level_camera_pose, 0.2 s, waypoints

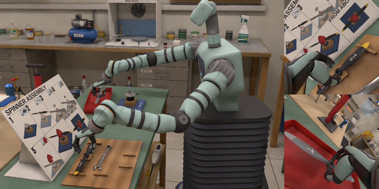R -256 651 1628, 0 100 0, -97 0 23, 9, tips 14 24 91, 15 53 91, 6 38 53. L -228 638 1035, 0 100 0, 99 1 -14, 40, tips 13 -13 104, 20 -66 106, 6 -65 105. Base. Camera 683, 0 36 93, 100 1 0
R436663657500600500403500523009t500500500i500500500m500500500 L443659509500600500599501486040t500500500i500500500m500500500 B500500500

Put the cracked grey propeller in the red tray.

R436666657500600500403500523000t501506497i501493497 L443662509500600500599500486040
